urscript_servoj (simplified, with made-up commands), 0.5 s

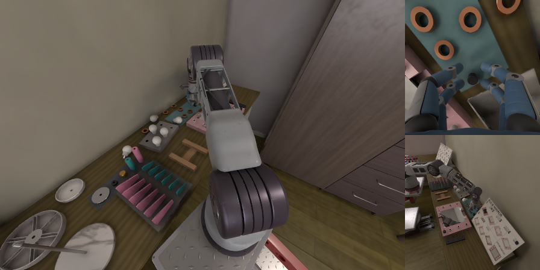R joints 35 67 48 5 67 -19, 938 -422 37, 2 8 -100, 95 -31 -1, 32, tips 18 -24 146, 18 24 146, -18 24 147, -18 -24 147. Torso joints 318. Base. Camera 296 132 571, 49 -50 -72, -71 -70 0
servoj([0.6157, 1.1656, 0.8387, 0.0800, 1.1673, -0.3314])
rq_move(191)
set_thumb([0.018, -0.024, 0.146])
set_index([0.018, 0.024, 0.146])
set_middle([-0.018, 0.024, 0.147])
set_ring([-0.018, -0.024, 0.147])
set_torso([0.318])
set_base([0.000, 0.000, 0.0000])

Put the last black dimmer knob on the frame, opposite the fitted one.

servoj([0.6170, 1.1868, 0.8359, 0.0807, 1.1487, -0.3343])
rq_move(192)
set_thumb([0.018, -0.023, 0.146])
set_index([0.018, 0.023, 0.146])
set_middle([-0.018, 0.023, 0.147])
set_ring([-0.018, -0.023, 0.147])
set_base([0.000, 0.000, 0.0001])
